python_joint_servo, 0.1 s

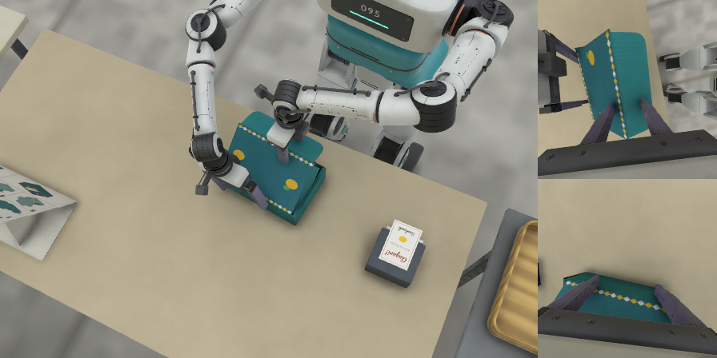R joints 78 23 -85 60 93 -75 35, 588 -117 849, 0 26 -97, -1 -97 -26, 128. L joints 109 2 -109 84 110 -75 -15, 441 -47 961, 3 0 -100, -100 1 -3, 59. Torso joints 370. Base. Camera 908 286 2275, -26 -24 -94, -52 85 -7
right.servo_j([1.357, 0.405, -1.492, 1.042, 1.619, -1.314, 0.609])
right.gripper.move(0.128)
left.servo_j([1.902, 0.032, -1.898, 1.461, 1.922, -1.302, -0.254])
left.gripper.move(0.059)
torso.move(0.370)
base.move(0.000, 0.000, 0.000)

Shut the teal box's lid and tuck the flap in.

right.servo_j([1.346, 0.411, -1.494, 1.058, 1.611, -1.303, 0.617])
left.servo_j([1.930, 0.037, -1.933, 1.572, 1.821, -1.221, -0.136])
left.gripper.move(0.051)
